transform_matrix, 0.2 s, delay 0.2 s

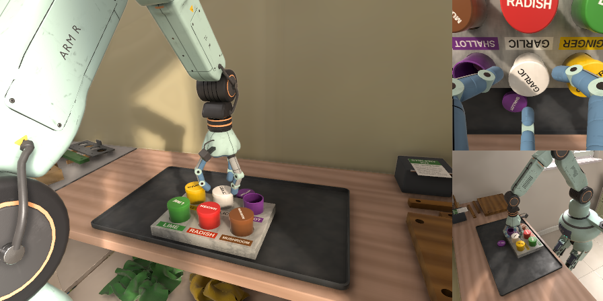R 471 -25 930, 0 0 -100, 50 87 0, 67, tips 0 -42 146, 36 21 146, -36 21 146. Base. Camera -128 -295 1267, 86 37 -35, 38 -92 -5
matrix: -0.866 0.500 0.005 0.471 0.500 0.866 -0.003 -0.025 -0.006 0.000 -1.000 0.930; gripper: 0.067; thumb: 0.000 -0.042 0.146; index: 0.036 0.021 0.146; middle: -0.036 0.021 0.146
base: 0.000 0.000 0.000

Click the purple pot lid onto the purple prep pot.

matrix: -0.866 0.500 0.004 0.537 0.500 0.866 -0.003 -0.047 -0.005 -0.001 -1.000 0.926; gripper: 0.070; thumb: 0.000 -0.043 0.147; index: 0.037 0.021 0.147; middle: -0.037 0.022 0.147
